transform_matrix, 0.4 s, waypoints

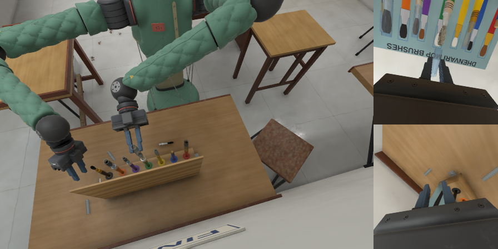R 794 -487 118, 52 -5 -85, -75 45 -48, 29. L 803 -237 255, 96 0 -28, 0 100 0, 18. Base. Camera 1032 -122 807, -44 11 -89, 25 97 0
right matrix: -0.408 -0.752 0.517 0.794 -0.892 0.448 -0.052 -0.487 -0.193 -0.482 -0.854 0.118; gripper: 0.029
left matrix: -0.277 -0.001 0.961 0.803 0.001 1.000 0.001 -0.237 -0.961 0.001 -0.277 0.255; gripper: 0.018
base: 0.000 0.000 0.000

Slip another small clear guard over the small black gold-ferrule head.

right matrix: -0.716 -0.615 0.330 0.827 -0.650 0.760 0.004 -0.515 -0.253 -0.212 -0.944 0.102
left matrix: -0.277 -0.001 0.961 0.803 0.001 1.000 0.001 -0.237 -0.961 0.002 -0.277 0.255; gripper: 0.016
